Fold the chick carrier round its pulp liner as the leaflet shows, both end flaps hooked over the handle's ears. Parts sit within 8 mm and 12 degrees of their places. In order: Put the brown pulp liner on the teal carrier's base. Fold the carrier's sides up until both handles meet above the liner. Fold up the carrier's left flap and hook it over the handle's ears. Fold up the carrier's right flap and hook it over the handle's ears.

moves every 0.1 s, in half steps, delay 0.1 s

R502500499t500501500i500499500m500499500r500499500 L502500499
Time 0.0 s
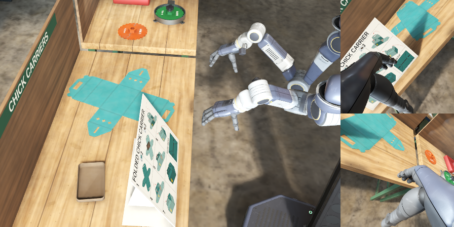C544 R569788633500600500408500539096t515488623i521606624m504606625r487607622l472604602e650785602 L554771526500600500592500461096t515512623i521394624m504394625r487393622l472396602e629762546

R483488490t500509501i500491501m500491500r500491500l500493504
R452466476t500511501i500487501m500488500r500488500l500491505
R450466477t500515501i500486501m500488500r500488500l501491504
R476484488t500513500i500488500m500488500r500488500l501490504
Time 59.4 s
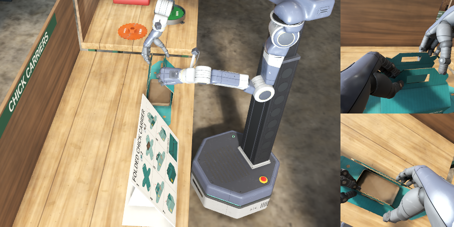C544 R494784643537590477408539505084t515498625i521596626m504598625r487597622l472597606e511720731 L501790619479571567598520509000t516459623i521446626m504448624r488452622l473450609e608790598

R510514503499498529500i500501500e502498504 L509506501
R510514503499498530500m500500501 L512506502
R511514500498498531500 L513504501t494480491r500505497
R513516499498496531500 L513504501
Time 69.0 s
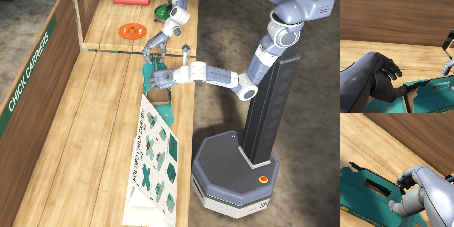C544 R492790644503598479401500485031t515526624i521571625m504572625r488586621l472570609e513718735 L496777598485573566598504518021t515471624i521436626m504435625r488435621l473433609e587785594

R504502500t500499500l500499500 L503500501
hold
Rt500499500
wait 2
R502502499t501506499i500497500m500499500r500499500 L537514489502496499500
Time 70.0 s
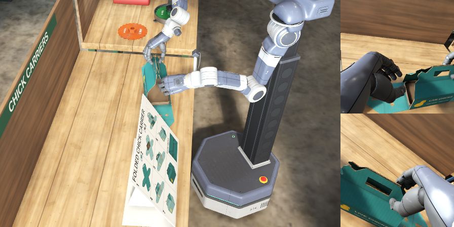C544 R492790644503598479401500485019t516534622i521567625m504568625r488584621l472569609e513719735 L508781594482572567597502523021t515471624i521436626m504435625r488435621l473433609e599789595

R500504500t501511496i499486496m500494499r500496500l500496500 L571552473502492499500
Ri499487496m500494499r500496500l500496500 L564556476501492497500
R503502501t501508497r500496500l500496500 L554560480503492497500
R503504501t502510496i500490497m500496499r500496500l500497500 L542562481502492499500
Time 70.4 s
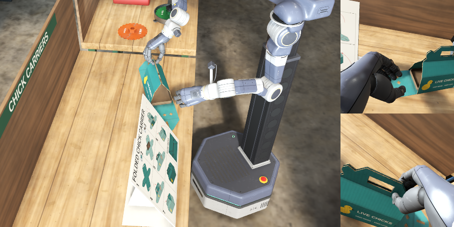C544 R492791644503598479401500485001t515544620i520559623m504561623r488579621l472565609e513720734 L523792588478571567595501530021t515471624i521436626m504435625r488435621l473433609e617790599

R502506499t502511496r500496500l500497500e497494497 L534564482500494500500
Ri500491497m500497499r500496500e497496493 L528568480500494500500
R502506499t502511496i500490497m500497500r500496500l500498499 L522570480500494500500
R502508499t502511496m500496499r500497499l501497499 L514570481500496500500
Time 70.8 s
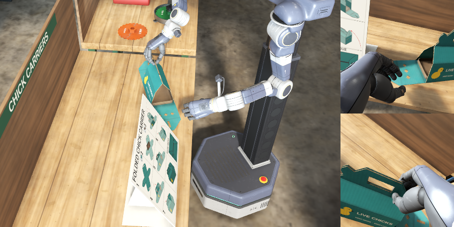C544 R492791644503598479401500485000t515544620i521558623m504559623r488574621l472563610e512719734 L531807583475571566594500535021t515471624i521436626m504435625r488435621l473433609e628789602

R503508501r500497499 L507566484500496500500
Rt502512496i499489496m500495499r500497500l501499500 L503542490
Rr500498500
Ri499488495m500495498r500498500
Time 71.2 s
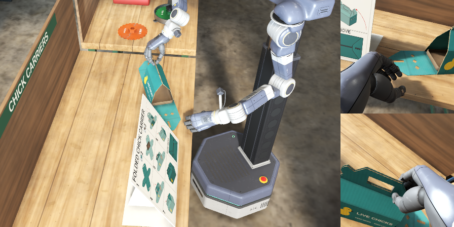C544 R491792644502598479401499485000t516544620i521557624m504559623r488570621l472562609e513719734 L532819580473570566593500538021t515471624i521436626m504435625r488435621l473433609e630789603

Rr500498500l501498499 L502500499
R502510499m501494497
R504512500501502502500
R507514501500502506500r500498500l500499500
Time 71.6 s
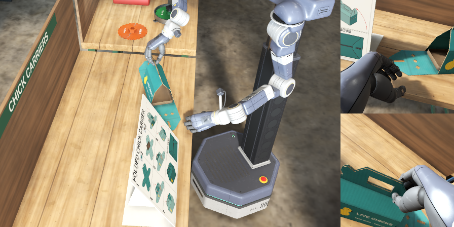C544 R491792644502598479401499485000t516544621i521557624m504558624r488568621l473562609e513720734 L532819580473570566593500538021t515471624i521436626m504435625r488435621l473433609e630789603

R507516501499500509500
R507520501499500509500
R507522501499500507500r500498500l501498500
R506522500499500507500
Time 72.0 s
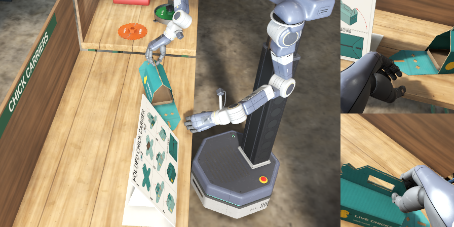C544 R492793644496597478401493486000t516544621i522557624m505558623r488566621l472563609e513723734 L532819580473571566593500538021t515471624i521436626m504435625r488435621l473433609e630789603

R506526500499502507500
R507530501499500507500t501511495r500498500l501498499
R507532501498500505500e506528498
R506532500500500504500e502524495
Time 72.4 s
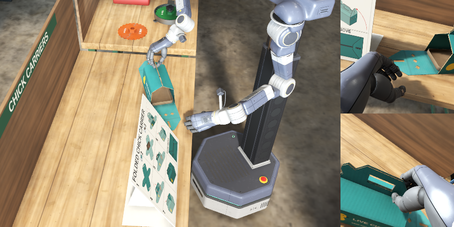C544 R492797644490597476402487486000t516544621i522557624m505558623r488564621l472562609e514728735 L532819580473571566593500538021t515471624i521436626m504435625r488435621l473433609e630789603

R504524500t500511496r500498500e502518495
Re501510497
R502510499500502500500
Rt501511496m500494497r500498500l502499500
